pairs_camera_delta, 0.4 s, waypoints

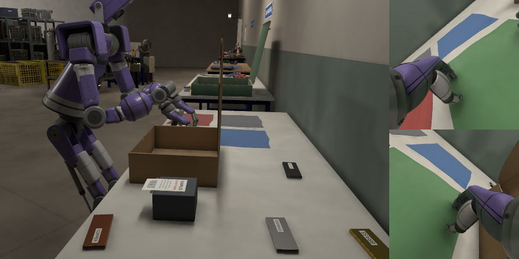R -60 41 1555, -1 97 25, 99 4 -9, 46, tips 15 16 124, 21 77 125, 4 77 125, -12 78 122. L -40 -17 1780, -1 97 25, -100 -3 9, 46, tips 15 -16 124, 21 -77 126, 4 -78 125, -12 -78 122. Base. Camera 1251, 1 -97 -25

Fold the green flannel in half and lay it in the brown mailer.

R: position x=+0 y=+2 z=+1 grip=+1 thumb thumb_x=-1 thumb_y=-1 thumb_z=+0 index index_x=+0 index_y=+0 index_z=+0 middle middle_x=+0 middle_y=+0 middle_z=+0 ring ring_x=+0 ring_y=+0 ring_z=+0 | L: position x=-1 y=+2 z=+1 grip=+1 thumb thumb_x=-1 thumb_y=+1 thumb_z=+0 index index_x=+0 index_y=+0 index_z=+0 middle middle_x=+0 middle_y=+0 middle_z=+0 ring ring_x=+0 ring_y=+0 ring_z=+0 | base forward=+0 left=+0 turn_left=+0.0
